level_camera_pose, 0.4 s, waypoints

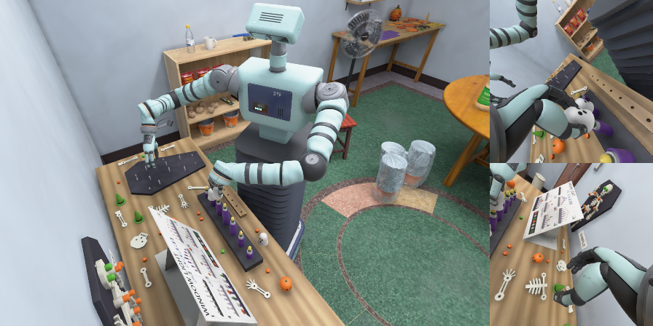R -380 707 849, 0 100 0, -5 0 -100, 45, tips 12 11 104, 20 68 105, 5 68 105. L -125 784 754, 0 100 0, 54 0 -84, 29, tips 13 -17 105, 20 -58 105, 6 -59 105. Base. Camera 957, -1 65 76, 100 2 0
R405677462500600500495500400045t500500500i500500500m500500500 L469696438500600500554500416029t500500500i500500500m500500500 B500500500

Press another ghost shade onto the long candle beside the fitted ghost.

Rt500499500 L469698438500600500560500420026t500497500i500502499
